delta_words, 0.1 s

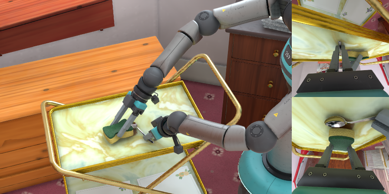R -142 1205 1199, -58 74 -34, 49 -2 -87, 44. L -34 1224 1180, -43 76 48, -75 -1 -66, 7. Camera 1847, -2 66 75, 100 3 0

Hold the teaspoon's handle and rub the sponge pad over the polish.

R right 0 tipaway 0 close 2 L right 0 close 7
